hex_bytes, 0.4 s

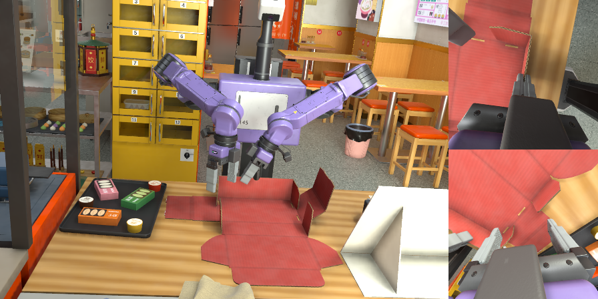R 35 537 1274, 0 100 1, -59 0 -81, 94. L 115 577 1413, -46 89 -4, -7 0 100, 2. Base. Camera 650, 3 32 95, 100 -8 0

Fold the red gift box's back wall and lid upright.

9309B97F87FA811450000800800800800800800FEB800800800
